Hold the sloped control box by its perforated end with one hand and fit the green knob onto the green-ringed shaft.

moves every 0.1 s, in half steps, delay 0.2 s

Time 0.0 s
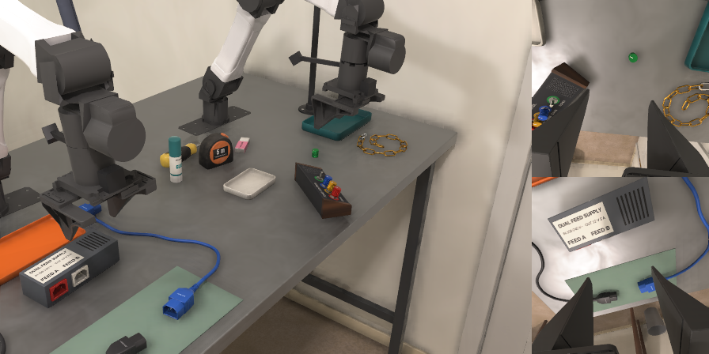C529 R440632442499600500566501575075 L538637554500600499566500575075

hold
L498502489499504498500
L496504474496510498500
L493506452495520496500
L489508431492532495500
L485510417491538494500
L484510411491540494500
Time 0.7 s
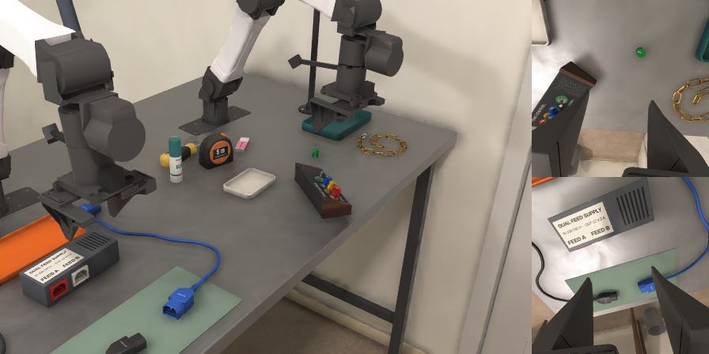C529 R440632442499600500566501575075 L537638546502600496574501567075

L484510408491540494500
L485510410491540494500
L484514415490538495500
L485522424491534494500
L488530444493526497500
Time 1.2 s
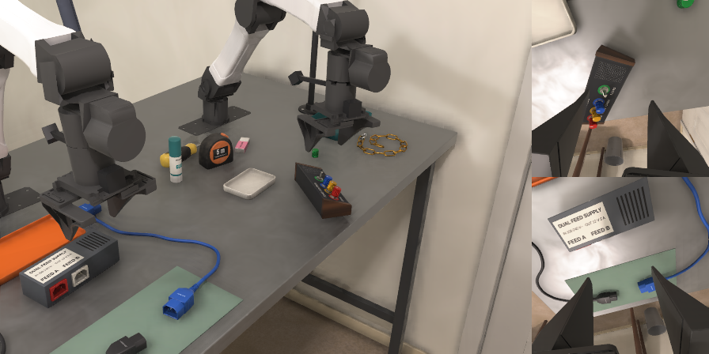C529 R440632442499600500566501575075 L534640525505599487591501541075

L494534468496516498500
L498528485
hold
hold
hold
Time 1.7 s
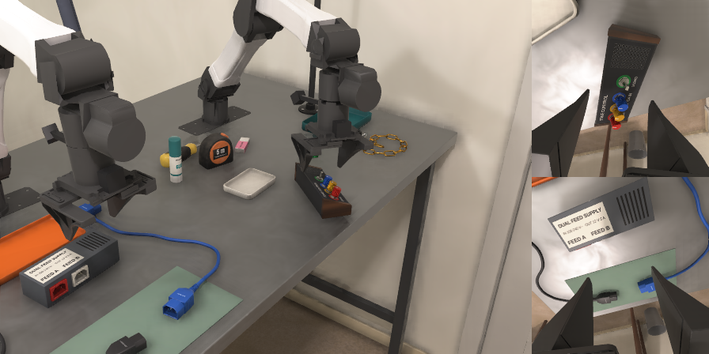C529 R440632442499600500566501575075 L532646518505598483596500529075

L502508496499502498500
L505516490495504496500
L508532486494504494500
L506544487493504493500
L505548492
L502546496
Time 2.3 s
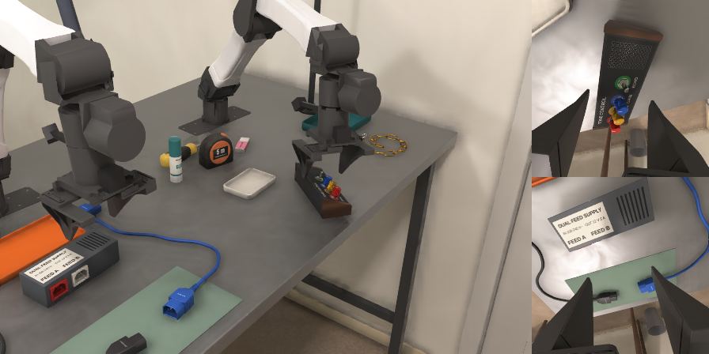C529 R440632442499600500566501575075 L533650516507598481596498528075

L501534497
L500524500
L500514500500500500500
hold
hold
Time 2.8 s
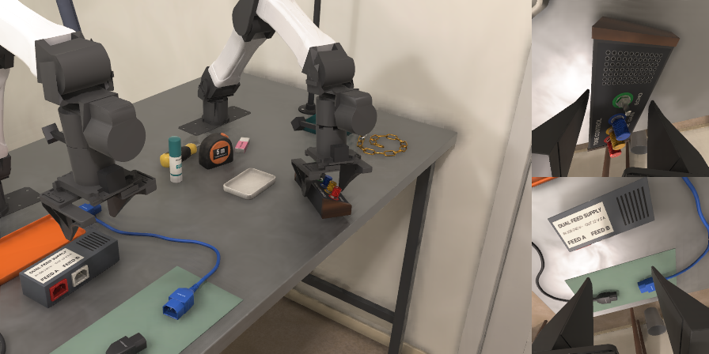C529 R440632442499600500566501575075 L533659515509597479596497527075

L500502500500500500460
L500502500500500500460
L500502500500500500460
L500502500500500500490
L499500498500500500490
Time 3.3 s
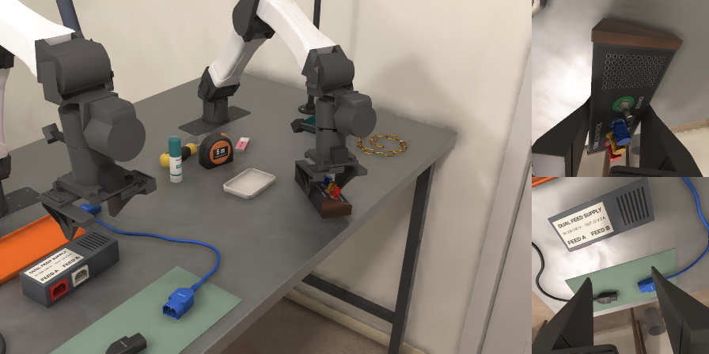C529 R440632442499600500566501575075 L533659515508597479596498527058

L497490495500496500490
L494480487500490500500
L487476473498478501500
L479480459498466501500
L473488451497460502500
L473496451497460502500
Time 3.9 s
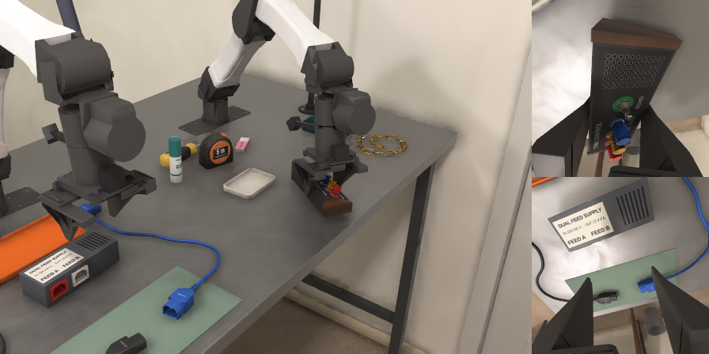C529 R440632442499600500566501575075 L531656511510597480592498539058

L477504460498466501500
L484512470498474501500
L488516481500484500500
R500500500500494500500 L494516490500492500517
R500500500500462500500
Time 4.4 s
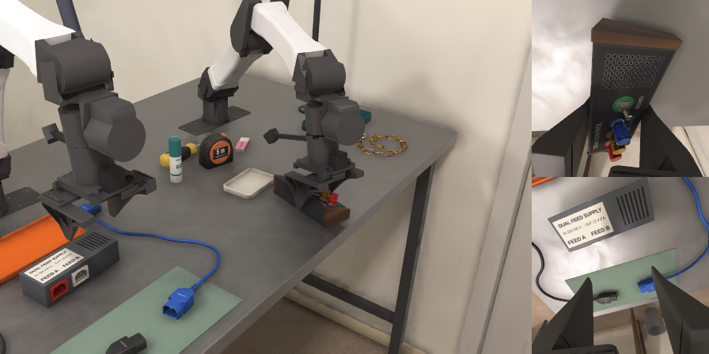C529 R440632442499600500566501575075 L526658502514597481580500560058

R500500500500426500500 L501498497
R500500500500400500500 L500484500
R500500500500394500500 L500464500
R500500500501392502500 L500434500
R500498500501392502500 L501412502497498499465
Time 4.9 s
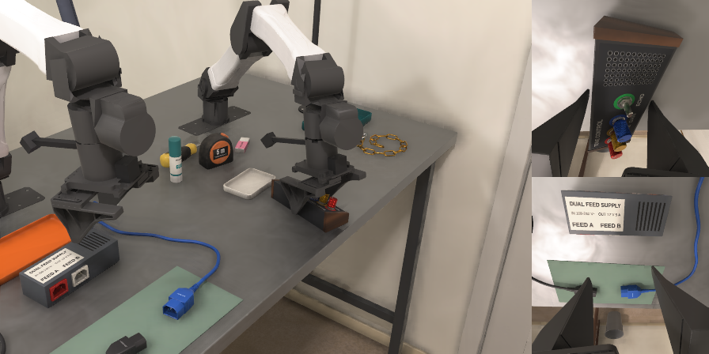C529 R439632442500600499516501599075 L525656502514597481579500561075

R502500499500392500500 L501414509496494498500
R502500499500392500500 L500430519496488500500
R500500500500392500500 L503458534498476504500
R502498503500398500500 L505486549499466506500
R514500515498424501500 L506506558500460507500
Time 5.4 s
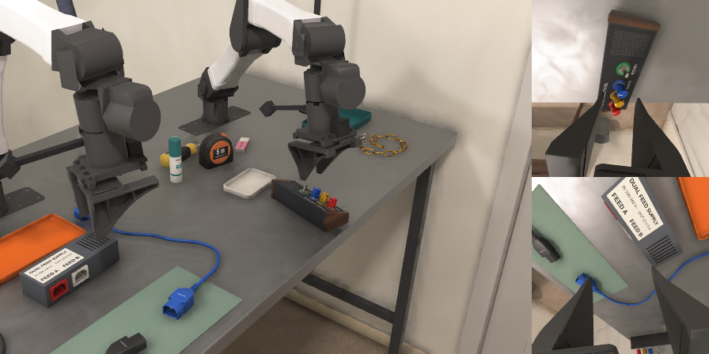C529 R440632442499600499434500575075 L526639505516597480575502567040

R530504533494452502500 L507514560499458506500
R552512557488466500500 L509516558499458506500
R569514575485464498500 L509516558500458507500
R578516583483460499500 L509516558500458507500
R580516589483458499500 L510516560500458507500
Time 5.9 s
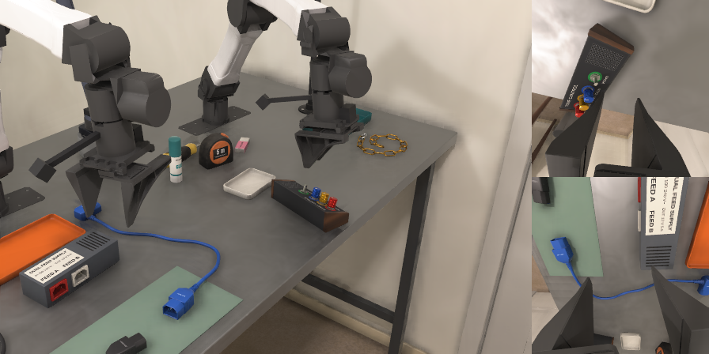C529 R448634451500600493408503539075 L528642519516598485549505587040

R580518589483460499500 L510516560498458508500
R577518588483462499500 L509514558497458507500
R580518589483460499500 L508514557499458506500
R580518589482460497500 L508516557500458507500
R583518590482460497500 L508516557500458507500
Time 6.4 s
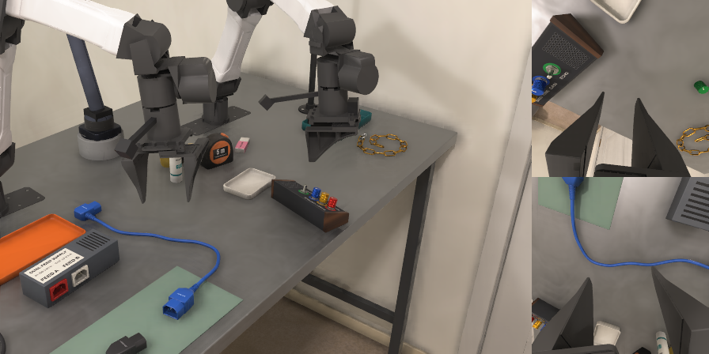C529 R467638471506598480400507505075 L530646533514598490517508598040

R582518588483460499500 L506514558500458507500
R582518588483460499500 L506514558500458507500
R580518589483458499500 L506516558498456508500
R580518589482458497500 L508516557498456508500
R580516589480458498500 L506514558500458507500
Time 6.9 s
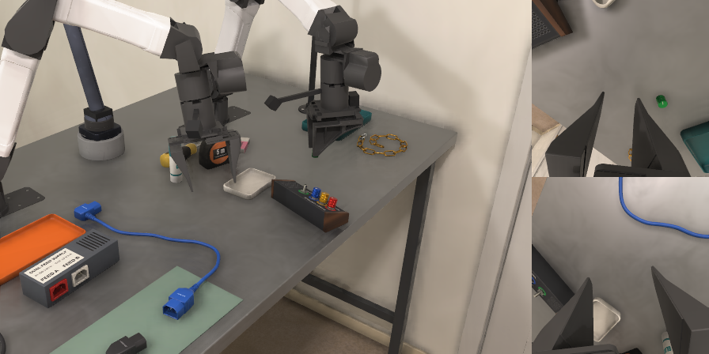C529 R486642492516594470404507471075 L531649546511599495482507598040

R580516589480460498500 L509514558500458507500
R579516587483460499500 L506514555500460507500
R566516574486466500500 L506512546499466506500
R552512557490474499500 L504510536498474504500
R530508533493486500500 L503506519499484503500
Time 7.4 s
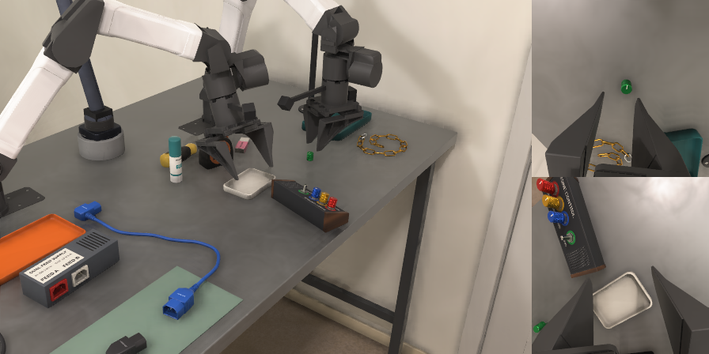C529 R504645512527589464418502442075 L533653559506600498452505587040

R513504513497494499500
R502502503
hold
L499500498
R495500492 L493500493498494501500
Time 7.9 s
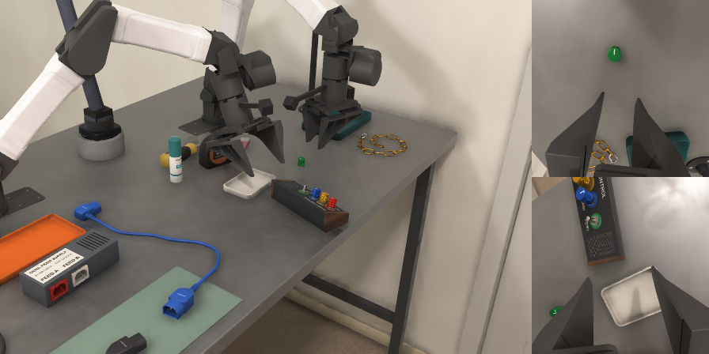C529 R508646516530588464422500437075 L533653562505600498446505584040

R485500481 L488500484498486501500
R471500466 L476500470498476501500
R463498457 L470500460497470499500
R465500460 L469502458497468499500
R474498469 L472508463498472501500
R484500482 L481516474500482500500
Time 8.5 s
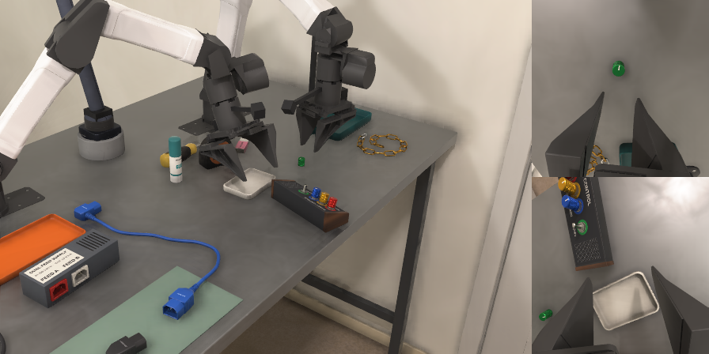C529 R502646509530588464422500437075 L528653556505600497433506574040

L489522486500490500500
L497526495
L499526498
L500520500
L500514500
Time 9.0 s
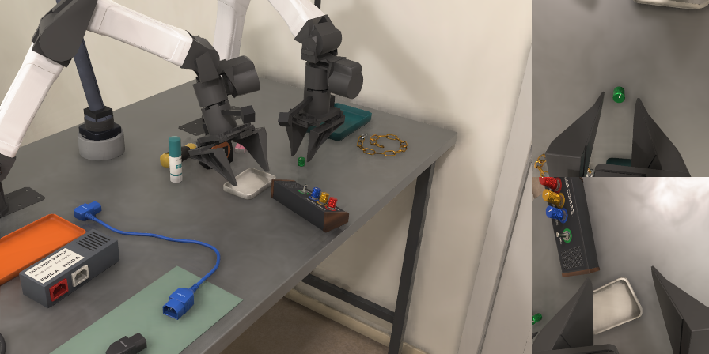C529 R500647506530588463422500437075 L525658552505600497425505566040

hold
hold
hold
L500502500500500500460
hold
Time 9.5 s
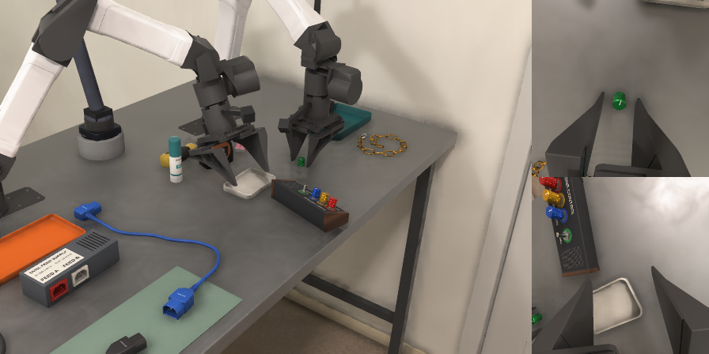C529 R500647506530588463422500437075 L525660552505600497425506566040

hold
hold
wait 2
L500496500
L500484500
L500470486498502501500
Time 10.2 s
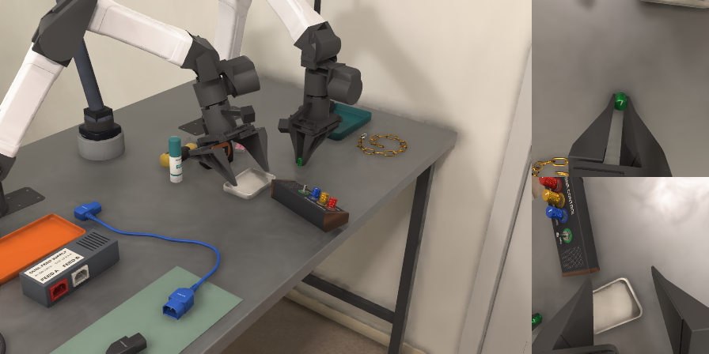C529 R500647506530588463422500437075 L525660552505600497425506566014

L500460460494502506500
R506500506498498501500 L500458429489504512500
R517500515496498500500 L498462404486504519500
R534502528493500500500 L499466387483506522500
R551504546488500500500 L499466382482506523500
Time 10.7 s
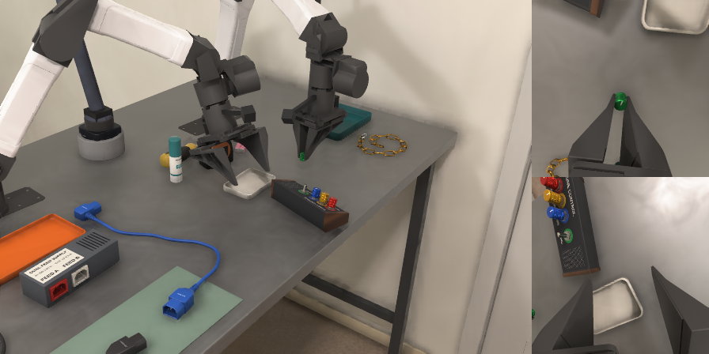C529 R501646507530588463423499437075 L525652540499600491427505568014

R556510552487500501500 L498468381482506523500
R554518544487500501500 L496470384483504522500
R545530526490500499500 L495480402486504519500
R535540504 L493494429491504513500
R526542488499502498500 L493504459495502508500
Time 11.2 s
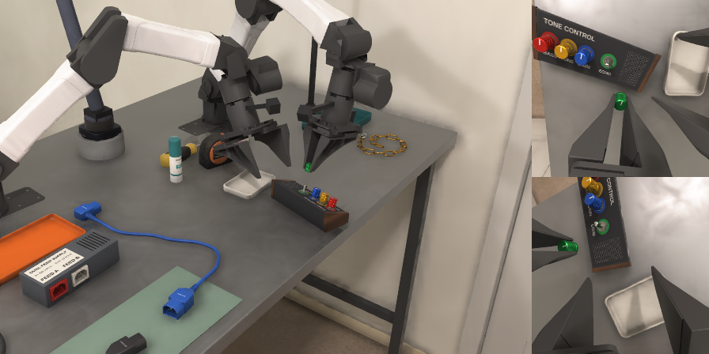C529 R512650517529584455423493437075 L525645513481596477429503570014

R520542483 L495508482
R515536486 L496506493
R510526489
R505520492
hold
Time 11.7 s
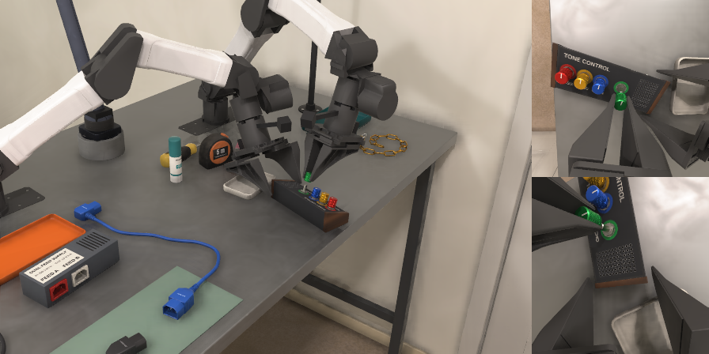C529 R517658514529584454422493438075 L524646508478594475430502571014

hold
hold
R501506502500500500460
R501506502500500500460
R501506502501500502460
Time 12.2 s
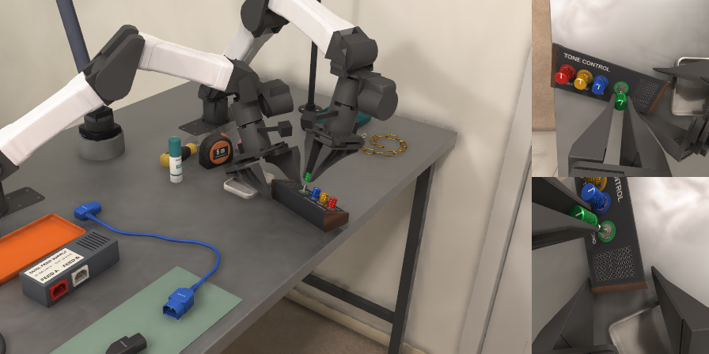C529 R517658514529583453422493438070 L524646508478594475430502571014

R500506500501500502490
R500506500503500501490
R499508503503500501490
hold
hold
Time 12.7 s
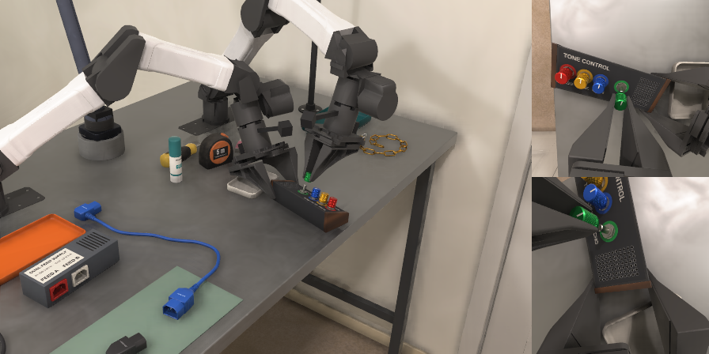C529 R517658514529583453422493438059 L524646508478594475430502571014

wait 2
L496506498498498501500
L491510496
L491512496498498501500
L495508496
L498506497
L496502498
L496506500501500502500
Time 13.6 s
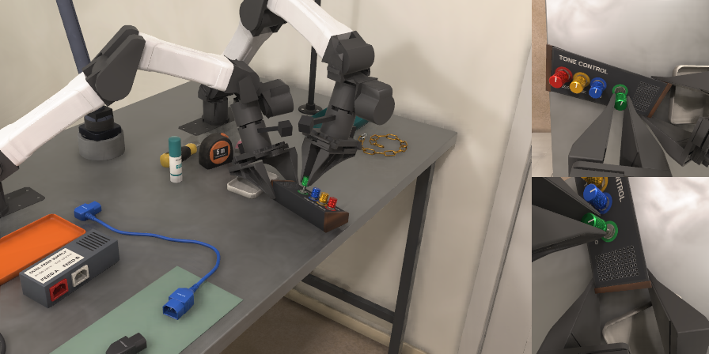C529 R517658514529583453422493438059 L523648507478594475429503570014

L494510502
hold
hold
hold
L492514503504502502500
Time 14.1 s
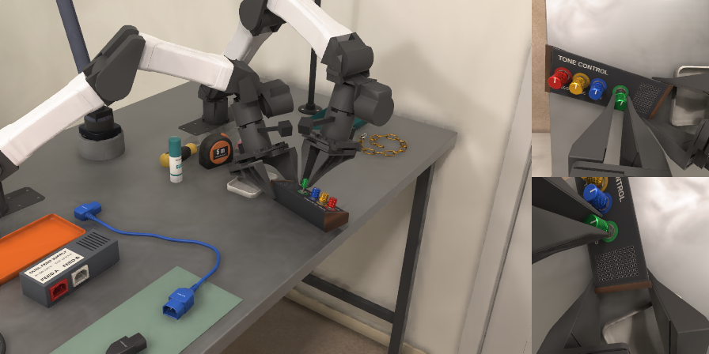C529 R517658514529583453422493438059 L523649507478594474429503570014

L489524502506502501500
L487532506508502502500
L485536510509502504500
L481544515514504503500
L480548520517504504500
L481546522518504503500
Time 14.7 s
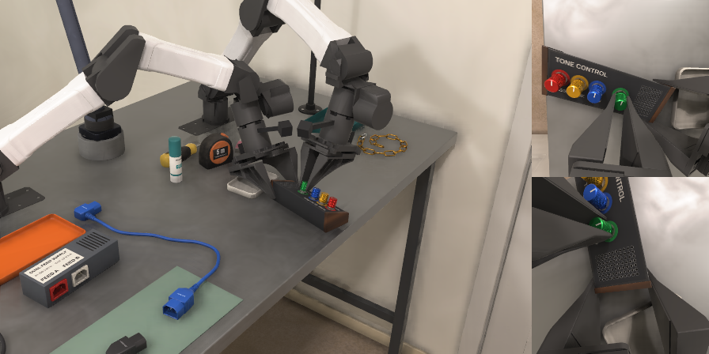C529 R517658514529583453422493438059 L522651507477594475429502570014

R498510501502500503500 L483540518
R488526500503500508500 L490522511510502501500
R480540498502500515500 L498504504503502498500
R477544498503500517500 L502490499498500497500
L506478494493500497500
L505478492493500497500
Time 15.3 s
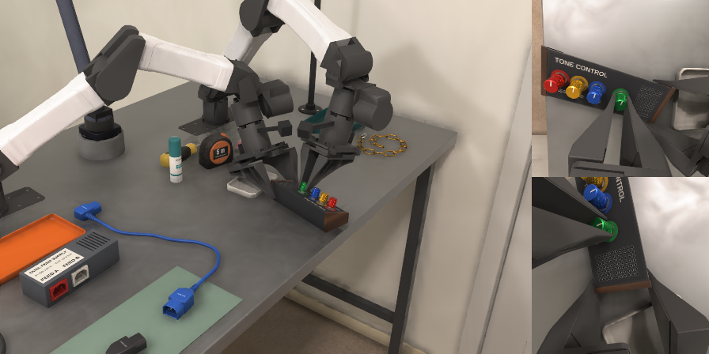C529 R517659513529583453422492438059 L522651507478594474429503570014

R481538500 L503484493
R488522503505500508500 L496498498500500500500
R497506507507500503500 L491510501504502502500
R499504506506500501500 L492510503
hold
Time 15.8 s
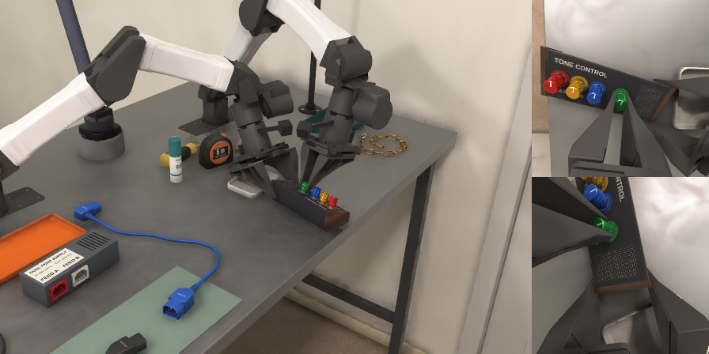C529 R517658513530582452422492438059 L523650507479594474429503570014

hold
L497504502501500502510
L497500499500500500507
hold
L500498500
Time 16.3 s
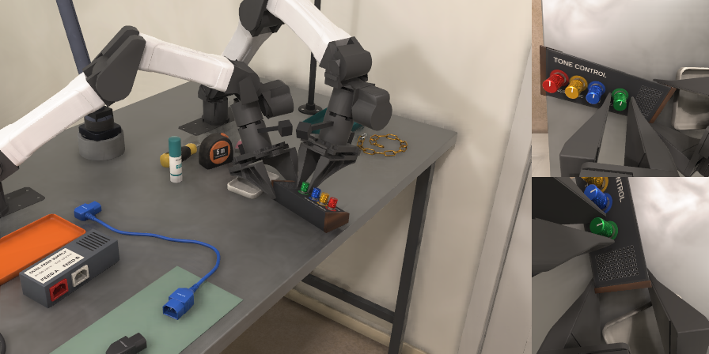C529 R517658513530583452422492438059 L522651507479594474429503570021

L501490502
L505480504
L515466512499500498500
R499508506 L529452520
R501508509 L553442535498500497500
